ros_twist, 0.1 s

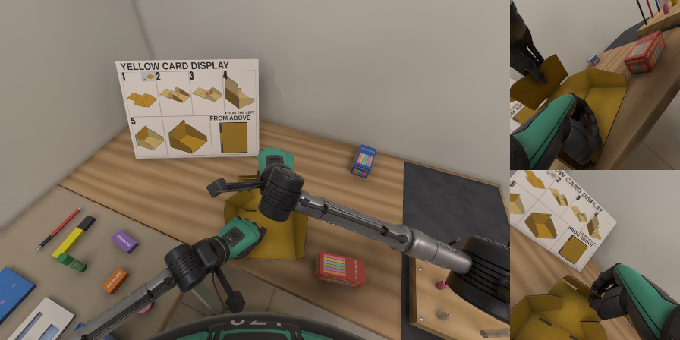R 427 -28 134, 26 -2 -96, 96 -1 26, 0, tips 16 43 121, 21 59 124, 4 59 124, -13 58 122, -28 73 109. L 309 4 2, 19 -20 -96, -69 67 -28, 0, tips 18 -39 105, 19 -56 108, 7 -43 74, -9 -40 66, -22 -39 60. Base. Head 0 49. Camera 92 0 576, 63 0 -78, 0 -100 0

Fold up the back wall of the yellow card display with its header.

right_twist: {linear: {x: -0.155, y: 0.003, z: -0.004}, angular: {x: -0.05, y: -0.45, z: 0.03}}
right_gripper: {position: 0.000}
right_thumb: {thumb_x: 0.000, thumb_y: 0.000, thumb_z: 0.000}
right_index: {index_x: 0.000, index_y: 0.000, index_z: 0.000}
right_middle: {middle_x: 0.000, middle_y: 0.000, middle_z: 0.000}
right_ring: {ring_x: 0.000, ring_y: 0.000, ring_z: 0.000}
right_little: {little_x: 0.000, little_y: 0.000, little_z: 0.000}
left_twist: {linear: {x: 0.000, y: 0.000, z: 0.000}, angular: {x: 0.00, y: 0.00, z: 0.00}}
left_gripper: {position: 0.000}
left_thumb: {thumb_x: 0.000, thumb_y: 0.000, thumb_z: 0.000}
left_index: {index_x: 0.000, index_y: 0.000, index_z: 0.000}
left_middle: {middle_x: 0.000, middle_y: 0.000, middle_z: 0.000}
left_ring: {ring_x: 0.000, ring_y: 0.000, ring_z: 0.000}
left_little: {little_x: 0.000, little_y: 0.000, little_z: 0.000}
cmd_vel: {linear: {x: 0.000, y: 0.000}, angular: {z: 0.00}}
head: {pan: 0.00, tilt: 0.00}
